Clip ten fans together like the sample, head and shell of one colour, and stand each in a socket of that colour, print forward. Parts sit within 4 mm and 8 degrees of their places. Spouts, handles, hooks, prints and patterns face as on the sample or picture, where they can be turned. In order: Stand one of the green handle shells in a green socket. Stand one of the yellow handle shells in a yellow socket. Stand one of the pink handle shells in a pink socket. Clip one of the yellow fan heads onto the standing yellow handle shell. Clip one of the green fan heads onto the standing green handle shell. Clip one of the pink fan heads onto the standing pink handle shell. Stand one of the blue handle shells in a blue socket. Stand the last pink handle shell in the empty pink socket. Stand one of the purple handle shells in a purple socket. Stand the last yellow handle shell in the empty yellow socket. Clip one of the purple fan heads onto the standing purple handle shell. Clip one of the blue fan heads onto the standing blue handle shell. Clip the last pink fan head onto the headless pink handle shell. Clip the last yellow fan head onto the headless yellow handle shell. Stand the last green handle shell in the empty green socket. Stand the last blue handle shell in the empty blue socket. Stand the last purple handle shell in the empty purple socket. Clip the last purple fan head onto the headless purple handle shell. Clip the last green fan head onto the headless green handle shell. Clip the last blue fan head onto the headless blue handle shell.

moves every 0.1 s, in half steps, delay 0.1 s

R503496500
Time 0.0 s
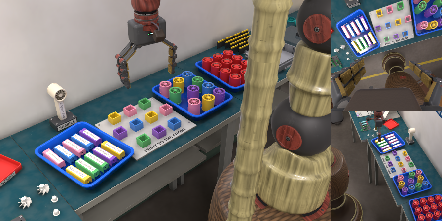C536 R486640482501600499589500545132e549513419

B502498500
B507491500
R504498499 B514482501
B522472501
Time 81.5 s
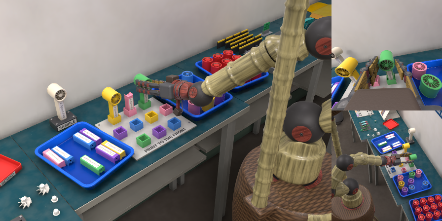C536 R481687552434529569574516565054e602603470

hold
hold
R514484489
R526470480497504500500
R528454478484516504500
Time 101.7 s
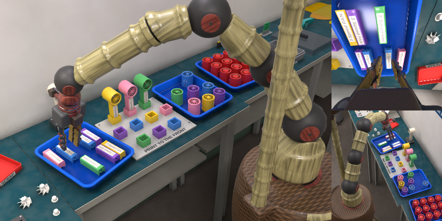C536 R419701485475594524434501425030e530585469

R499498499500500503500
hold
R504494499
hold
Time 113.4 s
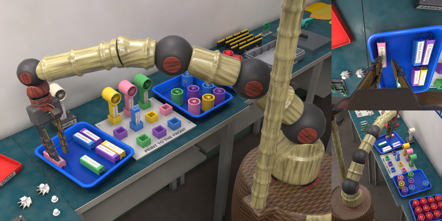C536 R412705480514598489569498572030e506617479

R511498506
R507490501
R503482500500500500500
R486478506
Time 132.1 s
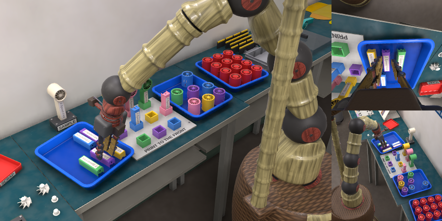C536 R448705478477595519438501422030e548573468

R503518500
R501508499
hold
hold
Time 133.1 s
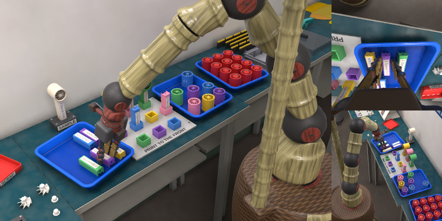C536 R449709478477595519438501422029e545574468

hold
hold
R503496500500500500495
hold
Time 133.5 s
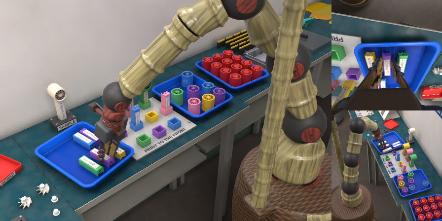C536 R448709478477595519438501422025e545574468

hold
R501476499
R501454499499508504500
R503440500499536516500
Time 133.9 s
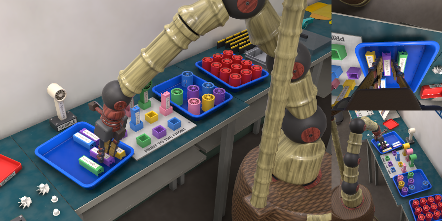C536 R448707478476595519438500422024e546574468

R507444504497564528500
R506452509496576535500
R506458511493578538500
R507466516490576541500
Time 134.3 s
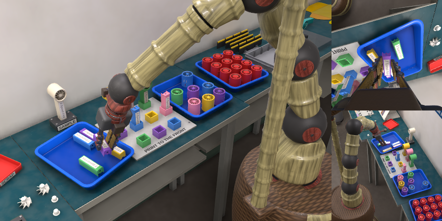C536 R449695480467589530410480462024e556569466

R510472518488574542500
R511476520486570545500
R510478521484570549500
R513480524483570554500
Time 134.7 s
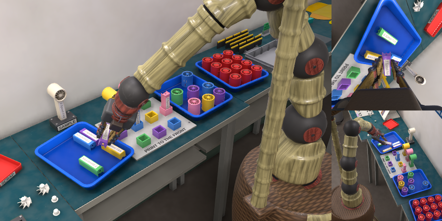C536 R450691483459582540412454505024e560568466

R513484524481570555500
R513488524478566558500
R514490526477564559500
R515492527474562562500
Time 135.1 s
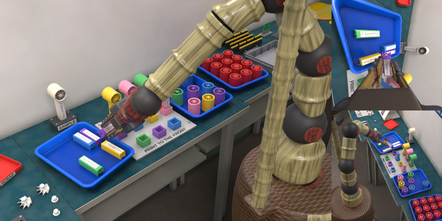C536 R453689489450569552456428553024e565570465

R515494527473560566500
R514494528471558571500
R515496530470554572500
R517496531467550575500
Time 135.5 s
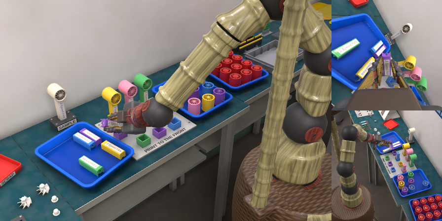C536 R455688495444556561510431572024e566574465

R518496533467546578500
R520496534467544578500
R521500538466540579500
R520506534470532569500
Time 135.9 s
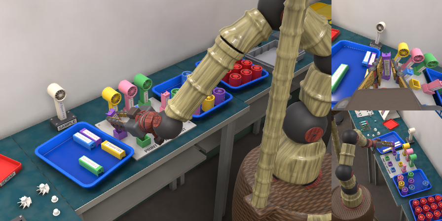C536 R458688502439540569562470572024e568581465

R515510524479520547500
R511510514490510524500
hold
hold
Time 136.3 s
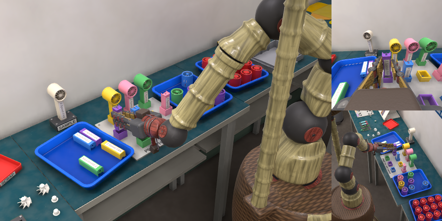C536 R460691507438531572576499565024e568587466

R501496499
hold
R503498500499500501500
hold
hold
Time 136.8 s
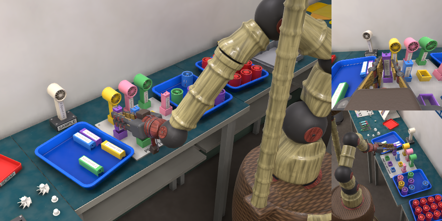C536 R460691507438531572576500565024e567587466

hold
R503502500
R503510500499500499500
R503518500
R503522500
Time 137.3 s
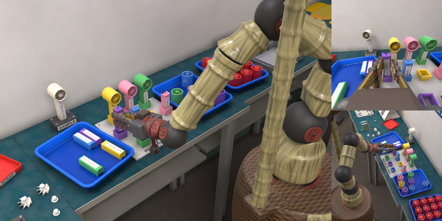C536 R460692507438531572576500565024e567587466

R504526499
R504526499
R501520499
R503512500
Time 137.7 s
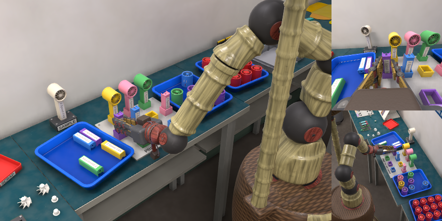C536 R461699507438532572576500565024e563591465

R503504500
hold
hold
R503502500500500500510
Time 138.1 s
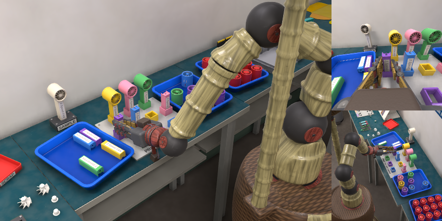C536 R461700507438531572576500565024e562591465

hold
hold
R503500500
hold
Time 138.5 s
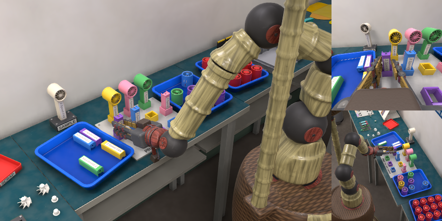C536 R460701507438531572576500565034e562592465

hold
hold
hold
R511484489
R521470479497502497500
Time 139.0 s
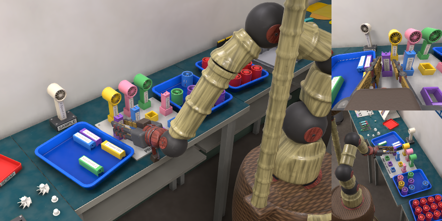C536 R461700507438531572576500565035e562592465

R526456475486510480500
R521454476471518462495
R500468475459520450500
R480492472454516447500
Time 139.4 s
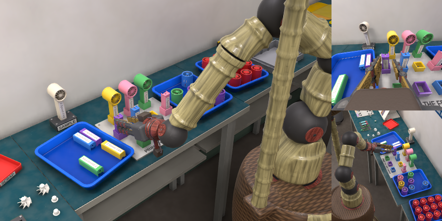C536 R465693503448545572580495560035e569583465

R469510469451508450500
R469512469448500453500
R472514469441492457500
R470514470437486461500
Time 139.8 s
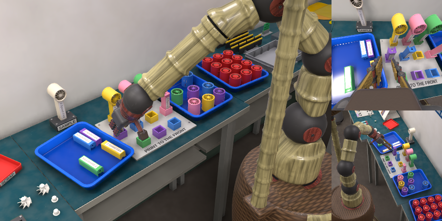C536 R460694497476581554580486558030e561575467

R466520469432478469500
R465522467431472476500
R472522474446476486500
R483520483467484496500
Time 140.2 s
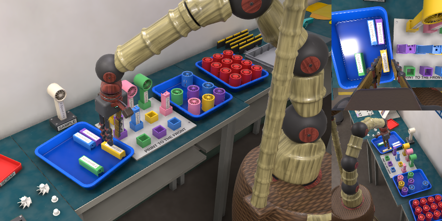C536 R453699490494599510569497572030e549577475

R496512490486492500500
R500502497
hold
hold
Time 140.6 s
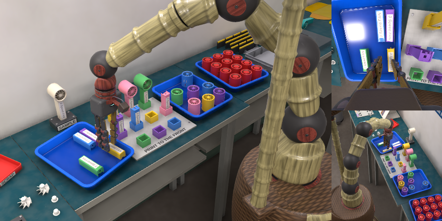C536 R451702488496600494563507577030e544580479

hold
hold
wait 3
R506506497
R507514496
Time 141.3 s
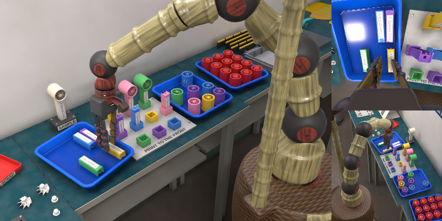C536 R450702488496600494563507577030e544580479

R507516496
R503512497
R496506490
R489502483
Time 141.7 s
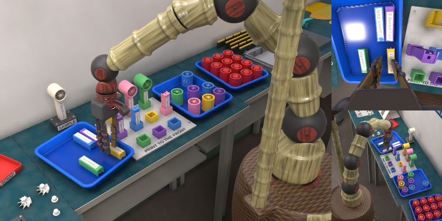C536 R451705487496600495563507577030e543581479

R490502484
R497498491
R501490496
R503482500497500497500
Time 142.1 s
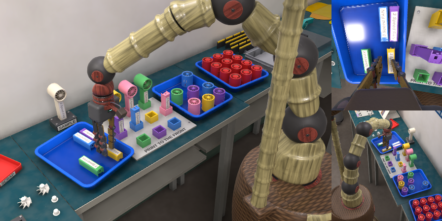C536 R449705485496600495563506577030e542582478

R499476510489498483500
R496476521479498465500
R494486528473498453500
R494494528475498455500
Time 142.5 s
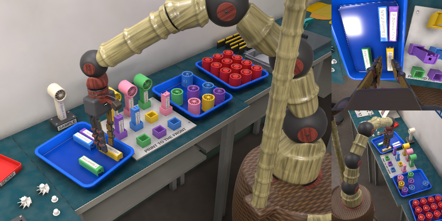C536 R449701487508599488563504577030e536585481

R500496517483498472500
hold
R509492497499500499500
hold
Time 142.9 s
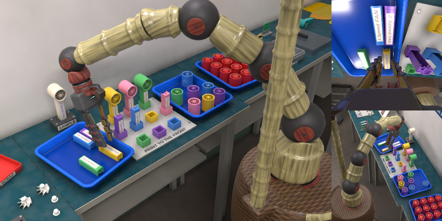C536 R447701491529593476563500578030e524595487

R500498500
hold
hold
hold
